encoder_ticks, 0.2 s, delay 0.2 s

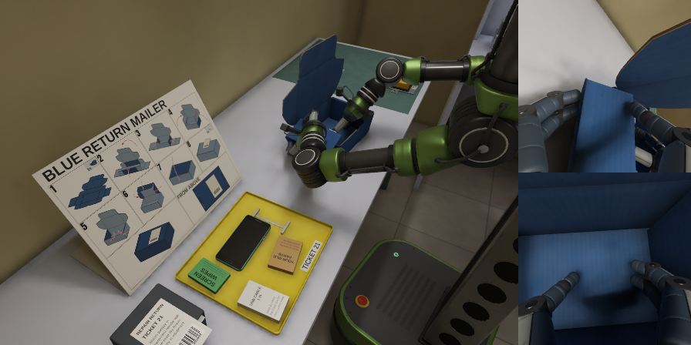R joints -25 -9 89 36 -51 84, 449 -23 22, 43 -1 -90, 8 -100 5, 72, tips 0 -45 146, 12 44 146, -12 44 147. L joints 18 -9 72 102 -79 37, 487 139 74, 67 -54 -51, 5 -66 75, 63, tips 0 40 138, 12 -39 139, -12 -41 139. Torso joints 707. Base. Camera 13 850 667, 50 -56 -66, -74 -67 1
1765,1945,3062,2458,1473,3008,72,0,-45,146,12,44,146,-12,44,147,2257,1948,2867,3204,1148,2468,63,0,40,138,12,-39,139,-12,-41,139,707,0,0,2048

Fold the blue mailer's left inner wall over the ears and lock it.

1760,1951,3032,2456,1487,3005,77,0,-53,146,12,44,147,-12,38,147,2148,1906,2969,3160,1287,2480,60,0,39,138,12,-38,138,-12,-37,139,706,0,0,2048
